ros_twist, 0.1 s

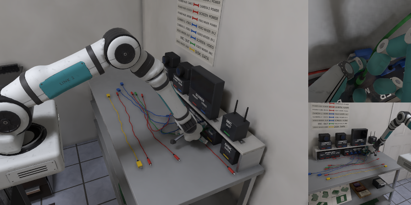R 751 81 20, 48 40 -78, 60 50 63, 22, tips 0 3 145, 26 -9 108, 16 22 108, -16 21 109, -25 -8 109. Base. Camera 231 -630 755, 33 78 -53, 92 -39 0

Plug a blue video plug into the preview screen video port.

twist: {linear: {x: 0.000, y: 0.000, z: 0.000}, angular: {x: 0.00, y: 0.00, z: 0.00}}
gripper: {position: 0.024}
thumb: {thumb_x: 0.000, thumb_y: -0.014, thumb_z: 0.008}
index: {index_x: 0.000, index_y: 0.000, index_z: 0.000}
middle: {middle_x: 0.000, middle_y: 0.000, middle_z: 0.000}
ring: {ring_x: 0.000, ring_y: 0.000, ring_z: 0.000}
little: {little_x: 0.000, little_y: 0.000, little_z: 0.000}
cmd_vel: {linear: {x: 0.000, y: 0.000}, angular: {z: 0.00}}
